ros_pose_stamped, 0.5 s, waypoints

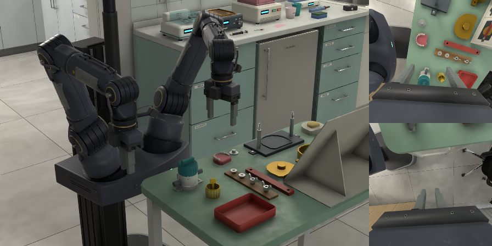R 409 -345 1028, 0 1 -100, 97 -23 0, 23. L 433 44 1055, 0 1 -100, 100 -1 0, 82. Camera 1432 -1237 1742, -62 68 -40, 75 67 -1
right_pose: {position: {x: 0.4090, y: -0.3448, z: 1.0281}, orientation: {x: -0.783, y: -0.622, z: -0.003, w: 0.001}}
right_gripper: {position: 0.0228}
left_pose: {position: {x: 0.4326, y: 0.0437, z: 1.0550}, orientation: {x: -0.709, y: -0.705, z: -0.003, w: 0.001}}
left_gripper: {position: 0.0820}

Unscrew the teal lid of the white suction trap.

right_pose: {position: {x: 0.4093, y: -0.3482, z: 1.0285}, orientation: {x: -0.774, y: -0.633, z: -0.002, w: -0.001}}
left_pose: {position: {x: 0.4208, y: -0.0273, z: 1.0234}, orientation: {x: -0.960, y: -0.279, z: -0.002, w: 0.001}}
